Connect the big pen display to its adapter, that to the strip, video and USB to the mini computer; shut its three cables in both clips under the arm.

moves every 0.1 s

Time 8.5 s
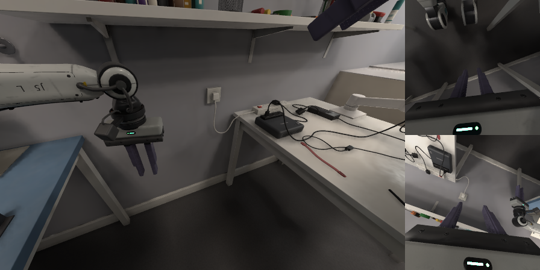C536 R545494311473566570416519450062e615484221 L457581315500600500401500484028e398509269 E491535

B502500496
L500499500 B503500491
B506500483
B510500476
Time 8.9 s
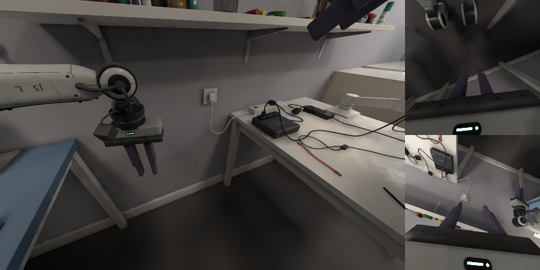C536 R545494311473565571416519450062e615484221 L457581315500600500401500484028e398509269 E491535

R501500501 B513500469
B515500463
R501501500 B516499458
L501500500 B519499453
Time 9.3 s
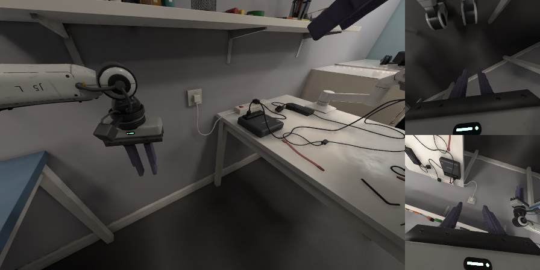C536 R545494311473565571416519450062e615484221 L457581315500600500401500484028e398509269 E491535

B521499447
B523499441
B524499437
B526498433
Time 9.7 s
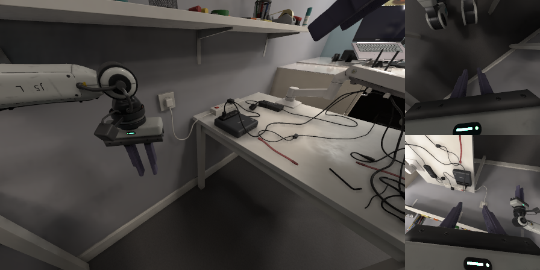C536 R545494311473565571416519450062e615485221 L457581315500600500401500484028e398509269 E491535

B528498429
R501500500 L501500501500501500500 B529498425
B530498423
R501500500500501500500 B531498421
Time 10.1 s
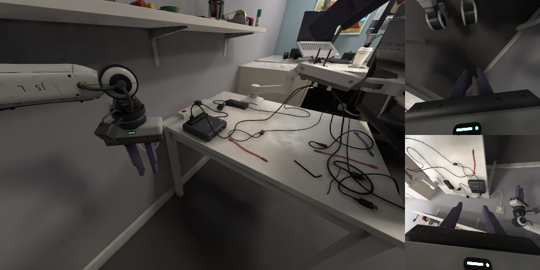C536 R545494311473565571416519450062e615485221 L458581315500600500401500485028e399509269 E491535

B532498419
R500500500 B532497417
B532497417
B532498417
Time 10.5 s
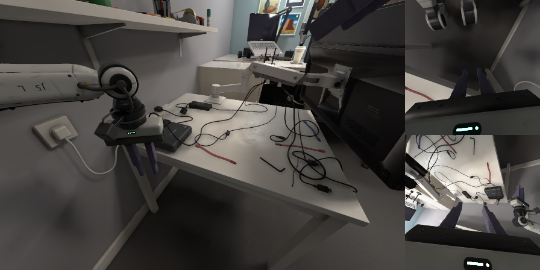C536 R545494311473565571415519451062e615484221 L458581315500600500401500485028e399509269 E491535

B532498417
B532497418
B532497419
B531498421
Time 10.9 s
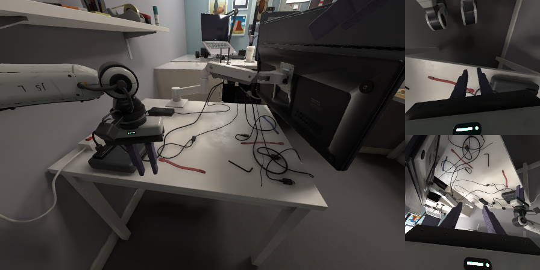C536 R545494311473565571415519451062e615484221 L458581315500600500401500485028e399509269 E491535

B530498424
B528498428
B527498431
B525499434
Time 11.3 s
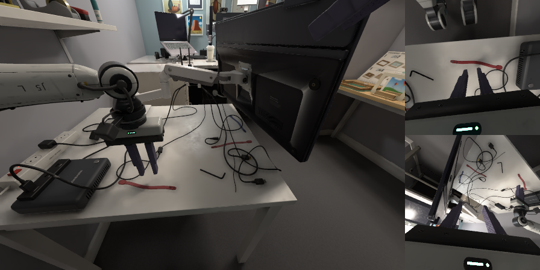C536 R545494311473565571415519451062e615485221 L458581315500600500401500485028e399509269 E491535

B524499439
B522499444
B520499449
R499500500 B517499454
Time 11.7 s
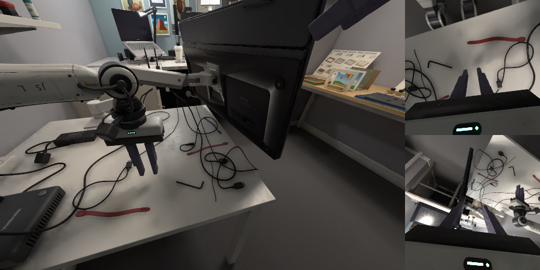C536 R545494311473565571415519451062e615484221 L458581315500600500401500485028e399509269 E491535

L499500499 B515499460
B513500467
B511500473
B508500479
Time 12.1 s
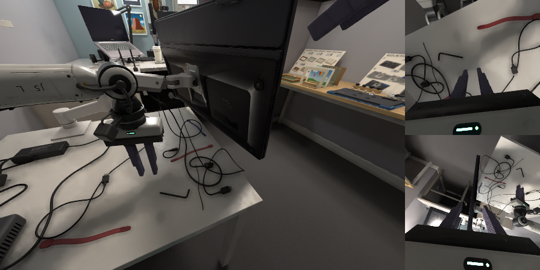C536 R545494311473565571415519451062e615484221 L457581315500600500401500485028e399509269 E491535

B506500486
R499500500 L499500500 B503500493
L499500500
R500500500500499500500
